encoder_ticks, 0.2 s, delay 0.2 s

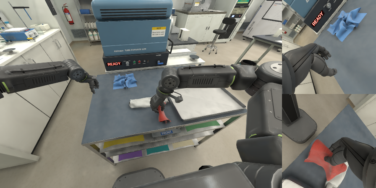R joints 103 54 -107 124 97 -70 -23, 394 -174 80, 1 -44 -90, -1 90 -44, 2, tips 13 33 104, 17 48 105, 3 47 104, -11 44 103, -23 45 92. L joints 109 38 -121 87 86 -49 44, 615 186 92, -14 2 -99, -98 16 14, 41, tips 13 -13 105, 18 -66 105, 3 -66 105, -11 -67 102, -23 -68 91. Torso joints 613. Base. Camera 133 -15 504, 68 -13 -72, -19 -98 0
3217,2658,831,3454,3148,1250,1786,2,13,33,104,17,48,105,3,47,104,-11,44,103,-23,45,92,3289,2478,669,3038,3028,1489,2543,41,13,-13,105,18,-66,105,3,-66,105,-11,-67,102,-23,-68,91,613,0,0,2048

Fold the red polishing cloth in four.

3187,2593,820,3440,3108,1268,1843,0,14,41,100,18,42,103,3,46,104,-11,43,103,-23,45,92,3289,2478,669,3038,3028,1489,2543,41,13,-12,105,18,-66,105,3,-66,105,-11,-67,102,-23,-68,91,613,0,0,2048
